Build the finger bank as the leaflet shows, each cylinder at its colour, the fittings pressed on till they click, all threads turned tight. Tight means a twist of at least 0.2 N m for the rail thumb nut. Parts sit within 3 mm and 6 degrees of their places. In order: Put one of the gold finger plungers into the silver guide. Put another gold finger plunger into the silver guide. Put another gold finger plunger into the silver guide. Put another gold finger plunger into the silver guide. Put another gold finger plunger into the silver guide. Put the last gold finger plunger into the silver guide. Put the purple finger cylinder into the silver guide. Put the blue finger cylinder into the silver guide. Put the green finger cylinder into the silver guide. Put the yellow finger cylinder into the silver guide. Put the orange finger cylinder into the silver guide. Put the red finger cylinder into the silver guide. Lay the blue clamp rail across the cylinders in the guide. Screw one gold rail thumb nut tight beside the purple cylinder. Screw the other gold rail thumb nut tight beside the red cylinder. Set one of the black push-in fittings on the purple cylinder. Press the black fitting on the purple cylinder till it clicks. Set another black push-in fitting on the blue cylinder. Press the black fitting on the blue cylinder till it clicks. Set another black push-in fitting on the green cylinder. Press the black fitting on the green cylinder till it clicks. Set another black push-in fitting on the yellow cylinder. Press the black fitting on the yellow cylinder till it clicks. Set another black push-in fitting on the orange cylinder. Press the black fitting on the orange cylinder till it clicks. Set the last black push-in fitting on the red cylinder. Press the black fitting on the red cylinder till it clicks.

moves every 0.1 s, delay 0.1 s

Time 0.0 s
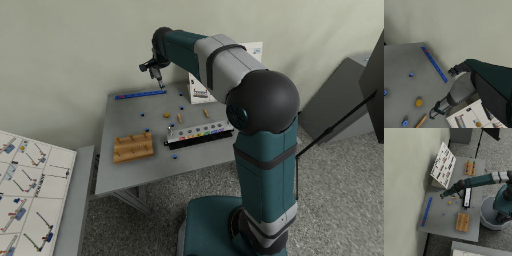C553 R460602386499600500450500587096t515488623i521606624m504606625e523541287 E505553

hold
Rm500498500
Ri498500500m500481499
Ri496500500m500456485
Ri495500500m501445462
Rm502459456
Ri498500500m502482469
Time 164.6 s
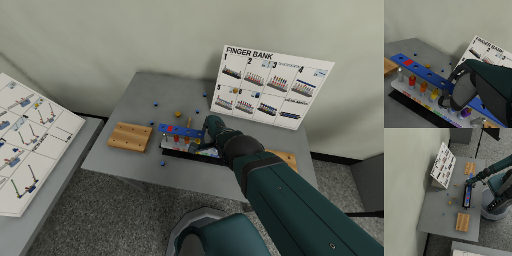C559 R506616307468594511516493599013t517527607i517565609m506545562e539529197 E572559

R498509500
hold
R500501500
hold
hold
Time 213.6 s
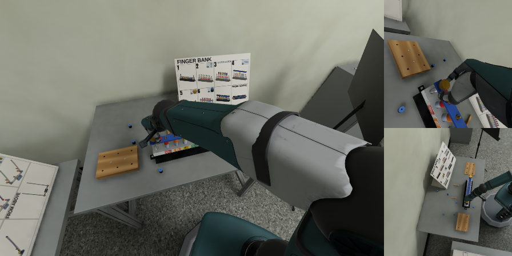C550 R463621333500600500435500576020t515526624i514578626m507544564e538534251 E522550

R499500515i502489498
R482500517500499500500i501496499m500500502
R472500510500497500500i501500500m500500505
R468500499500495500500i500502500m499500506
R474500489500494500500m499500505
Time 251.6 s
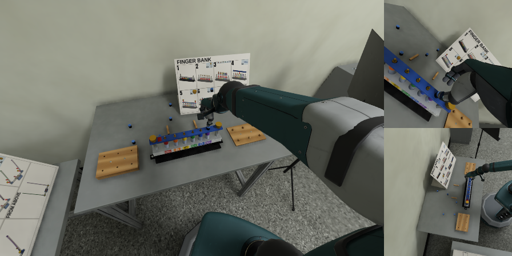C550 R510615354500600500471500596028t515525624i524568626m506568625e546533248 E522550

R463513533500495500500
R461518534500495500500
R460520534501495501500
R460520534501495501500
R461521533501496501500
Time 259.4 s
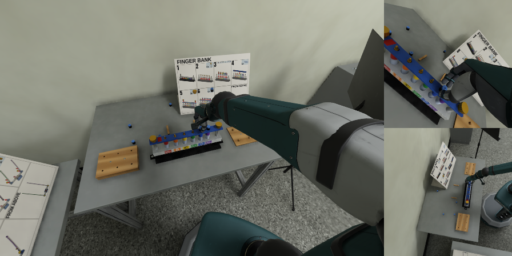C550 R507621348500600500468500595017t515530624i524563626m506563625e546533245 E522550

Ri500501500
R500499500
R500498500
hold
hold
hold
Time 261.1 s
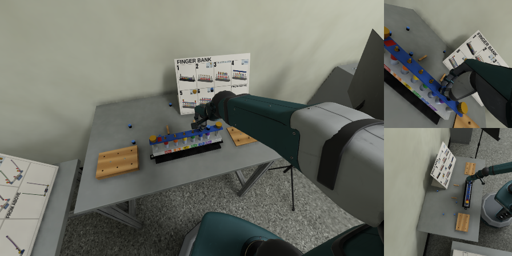C550 R507620348500600500468500595004t515536624i523554625m506557626e546533245 E522550

Rt502521492i498490496m499488494
R500502500t502523490i498489495m498486493
R501505500t502515494i499494498m499491496
R501507500t503516493m500491495
R500509500t503516493i498495498m501491495
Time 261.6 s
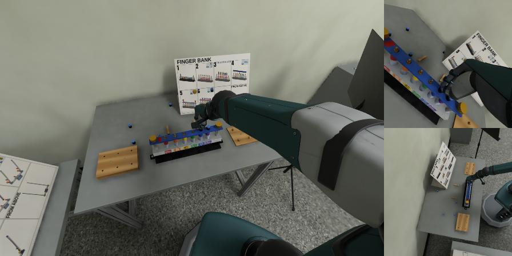C550 R507620348500600500468500595000t515542622i523549624m505554625e546533245 E522550

R500511500t503517492i498494497
R501513500t503518492m500490495
R500514500t503519491m499489494
R500516500
R500517500
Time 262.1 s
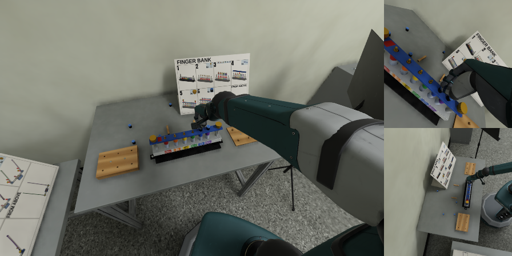C550 R507620349499600501468499595000t515542622i523549623m505555625e546533246 E522550

hold
hold
R501508500
R501501500
R500498500
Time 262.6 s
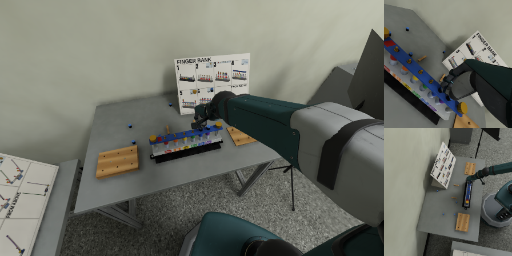C550 R507620348500600500468500595000t514542622i523549623m505555625e546533245 E522550

R500496500
hold
hold
R500500500500500500500
hold
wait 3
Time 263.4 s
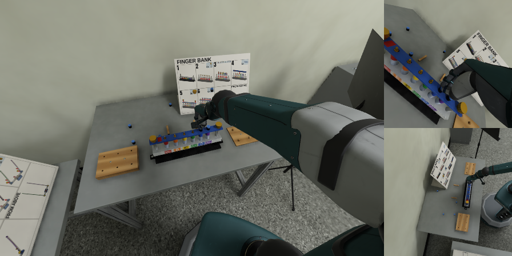C550 R507620348500600499468501595000t515542622i523550623m505555625e546533245 E522550

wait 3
Ri498493497
Rt503516493i498496498m500491495
Rt502502498i500505500m501501498
Rt501488502i501514502m501511500
Rt501483503i502515502m501513501
Rt500483503i500513502m501512502
Rm500505500
Rt500497500m500501500
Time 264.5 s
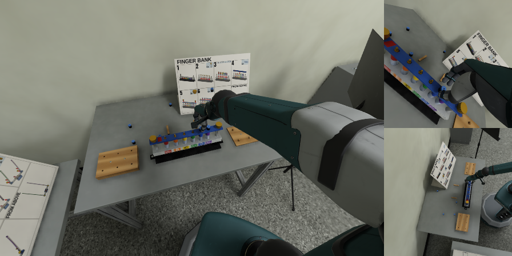C550 R507620348500600499468501595027t515525625i524567626m507568625e546533245 E522550

hold
Rt500501500
hold
R500494500
R500486500501500500500
R491483503501498500500
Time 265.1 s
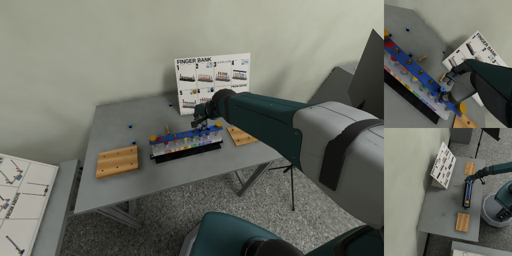C550 R507617348500600500468500595027t515525625i523568626m506568625e547533244 E522550

R477487508500495500500
R463496513500493500500
R454504515500492500500
R450509515500491500500
R449512515500492500500
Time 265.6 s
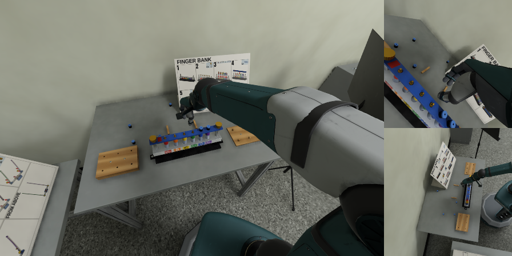C550 R488616354501600500456501590027t515525625i523568626m506568625e540535255 E522550

R448513515500492501500
R448513515501493501500
R448513515501493501500
R448513515500494501500
R448514515500494501500
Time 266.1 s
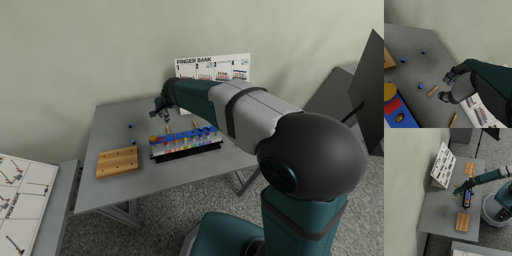C550 R461622363501600499445501583027t515525625i523568626m506568625e527543271 E522550

R449515515501494501500
R449515515501495501500
R450515515500495501500
R450516515501495501500
R451518515501495501500
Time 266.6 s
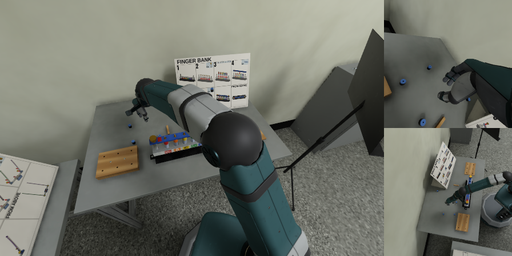C550 R435630372501600500437501577027t515525625i523568626m506568625e511558285 E522550

R451520515500496501500
R452522515500497501500
R462524512501497501500
R476525507
R487519503501499501500
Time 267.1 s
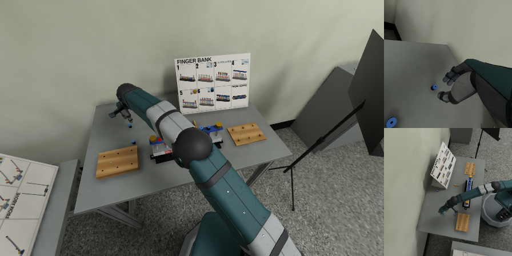C550 R414642378501600500432501573027t515525625i523568626m506568625e496581295 E522550

hold
hold
R501500500
hold
hold
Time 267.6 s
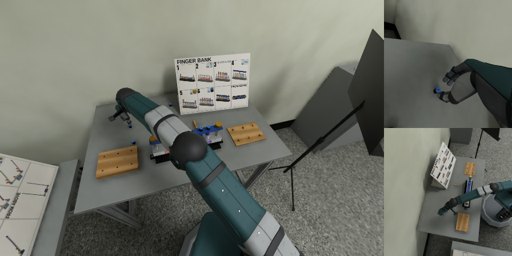C550 R413644378500600500432500573027t515525625i523568626m506568625e496584295 E522550

R499510501
R499520501
R499523501
R500517500
R500509500
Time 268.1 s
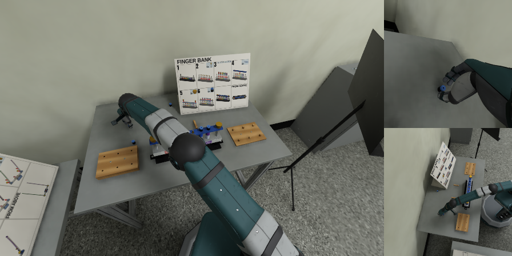C550 R413652379500600500432500573027t515525625i523568626m506568625e495586296 E522550

R500504500
hold
hold
Rt500505500i500494500m500495500
hold
Rt500505500i500493500m500495500
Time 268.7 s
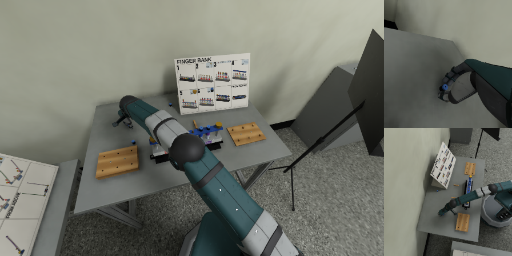C550 R413654379500600500432500573020t515529625i523563626m506565625e495587296 E522550

Rt500505500i500493500m500495500
Rt500505500i500493500m500495500
Rt500505500i500493499m500495500
Rt499500500i500498499m500495500
Rm500497500
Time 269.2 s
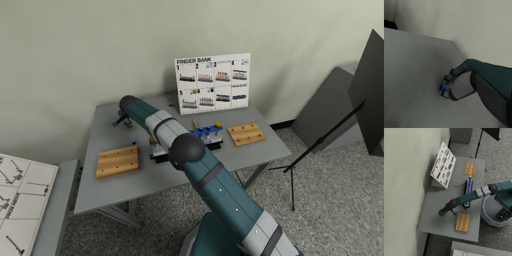C550 R412653379500600500432500573009t515532625i524556626m506558626e495587296 E522550

Rt500507498i499496499m500499499
Rt501512497i499494499m500498498
hold
Rm500496498
R501498499i499495498
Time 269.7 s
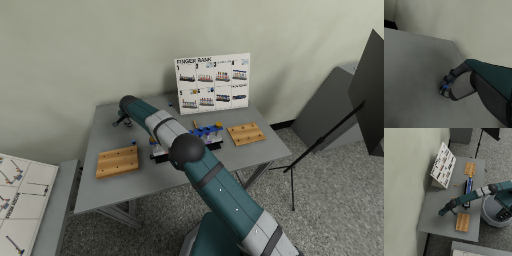C550 R413653379500600500432500573007t515534625i524555626m507558625e495587296 E522550

R503490499
R507479497500501500500
R521472492500502500500
R535471486500502500500
R543472483500503500500
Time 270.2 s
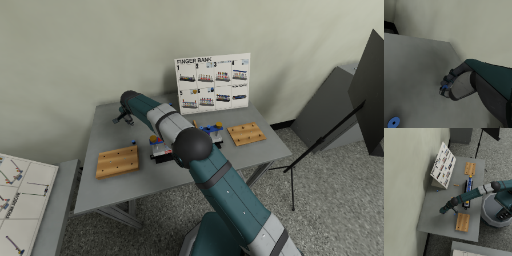C550 R421643376500600501433499575007t515534625i524554626m507558625e501572292 E522550

R546475482499504500500t502511497m499495498
R548478482499504499500t502512496i499495498m499494497
R548480482499504499500t502512496i498494498
R549481482499504499500
R549481482499504499500
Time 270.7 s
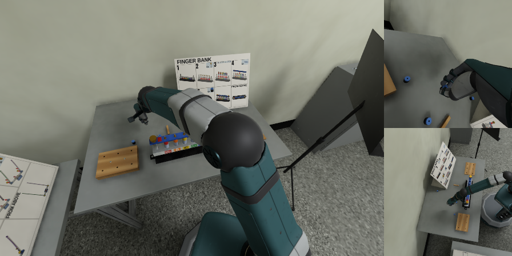C550 R446632366499600500439499579005t516536624i524554626m506558625e517550279 E522550

R550481482499505499500
R549482482499505500500
R550483482500506500500
R550483482499506499500
R551483482499506499500
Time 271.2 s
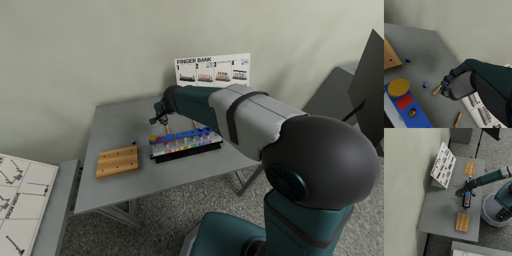C550 R471622355499600501448499585005t516536624i524554626m506558625e533538263 E522550

R551484482499507499500
R550486482499507499500
R547488484499507499500
R537493488500506500500t500511497
R525498493500504500500
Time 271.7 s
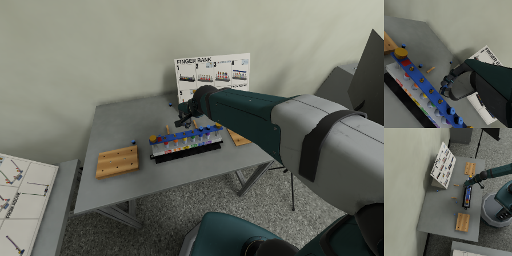C550 R495616346499600501458499591005t516536624i524554626m506558625e545533246 E522550

R514503498499502499500
R506505500499501499500
hold
R501501500
hold
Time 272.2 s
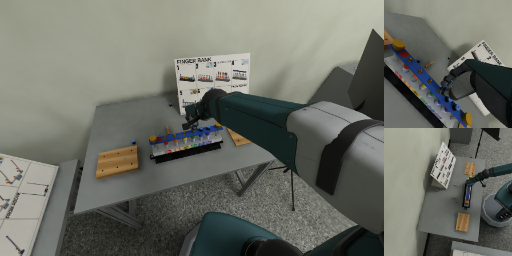C550 R498618345500600500460500592006t515535625i523554626m506558625e546533245 E522550

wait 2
R499502500
R498504499
R499505499500499500500
R500505499
R500506500
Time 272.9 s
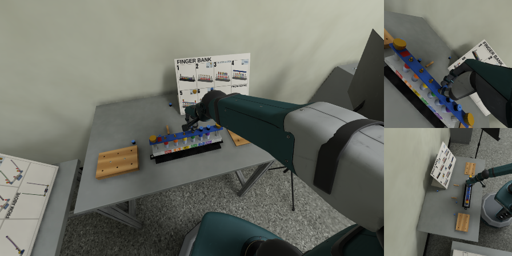C550 R498619345500600500460500592006t515535625i523554626m506558625e546533245 E522550

R499506500
hold
hold
R501500500t499511496
hold
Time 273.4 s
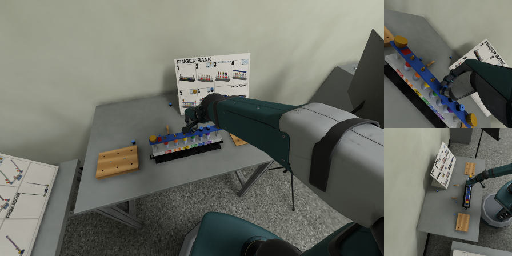C550 R498621345500600500460500591005t515535625i523554626m506558625e545533246 E522550

hold
hold
Rt500506498i500497499m500497499
R500499500t501500500i500501500m500499500
Rt500498500i500502500m500502500
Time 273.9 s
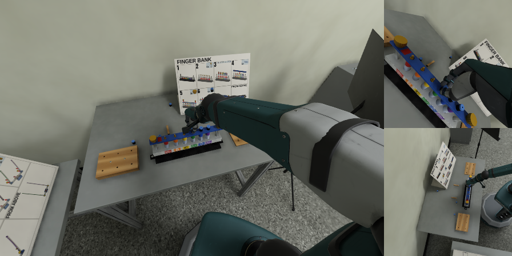C550 R498621345500600500460500592006t514535624i524554626m506559625e545533246 E522550

Rt500496500i500504500m500504500
Rt500495500i500509500m500506500
Ri500509500m500505500
Rt501499500i500505500m500501500
hold
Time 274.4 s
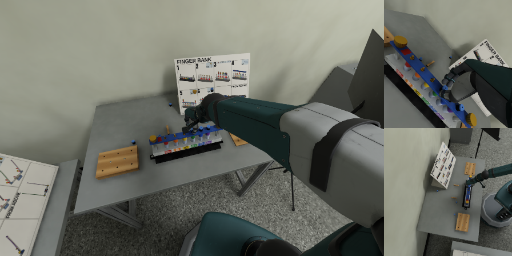C550 R498621345500600500460500592020t514529624i524563626m506565625e545533246 E522550

hold
R500498500
hold
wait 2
Rt500506500i500494500m501495500
hold
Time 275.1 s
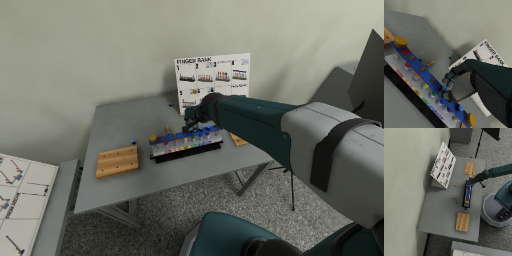C550 R498620345500600500460500592018t515530624i524563626m506563625e545533246 E522550

Ri500494500m500495500
Ri500494500m500495500
Rt500499500i500494500m500499500
Rt500501499m500498499
Rt501512496i499496497m499494497
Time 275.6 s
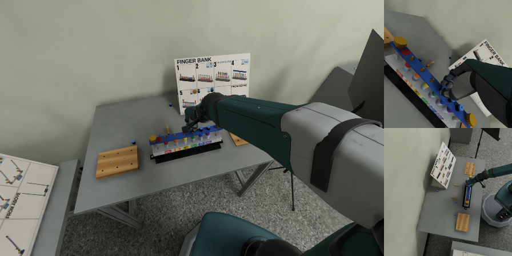C550 R498620345500600500460500592008t515533625i524554626m507559626e545533246 E522550

Rt502522492i498492496m499490495
Rt503528488i497490494m499487493
Rt502524490i498492496m499486493
Rt502519491
Rt502520491
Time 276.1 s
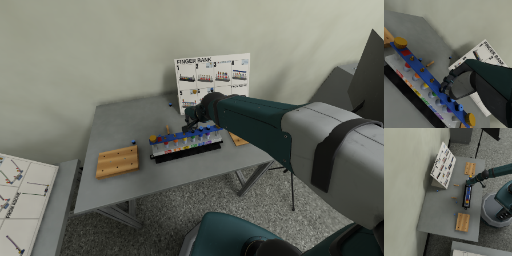C550 R498620345500600500460500592000t516542622i523548623m506558625e545533246 E522550

R501503500
R501505500
R500507500
R500508500
R501510500
